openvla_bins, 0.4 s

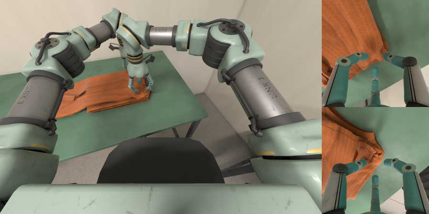R -101 -103 549, -2 56 83, 32 79 -52, 47, tips 0 -31 147, 27 16 147, -27 15 147. L -171 -251 662, 2 43 90, -32 -85 42, 39, tips 0 29 146, 23 -14 146, -23 -13 146. Base. Head 0 52. Camera 1274, 0 -61 -79

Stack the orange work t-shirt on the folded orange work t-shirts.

127 114 104 128 128 128 84 128 128 128 128 128 128 128 128 128 107 121 99 125 125 131 83 128 128 128 128 128 128 128 128 128 128 128 128 128 128
